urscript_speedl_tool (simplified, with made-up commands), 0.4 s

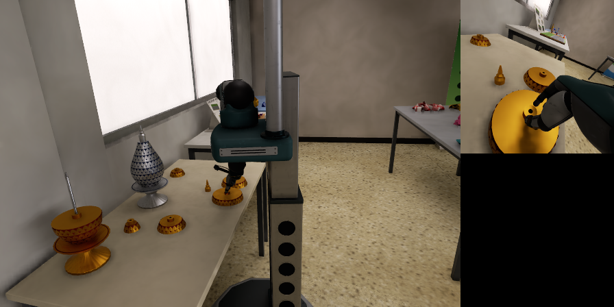R -50 623 1321, -35 93 13, 30 -2 95, 14, tips 15 26 124, 15 67 126, 6 44 74. Base. Camera 677, -2 31 95, 100 6 0

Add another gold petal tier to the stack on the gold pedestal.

speedl(in_tool([-0.005, 0.001, 0.026, 0.00, 0.00, -0.03]), a=5)
rq_move(255)
set_thumb([0.000, 0.009, -0.005])
set_index([0.003, -0.009, -0.005])
set_middle([0.000, 0.000, -0.008])
set_base([0.000, 0.000, 0.000])
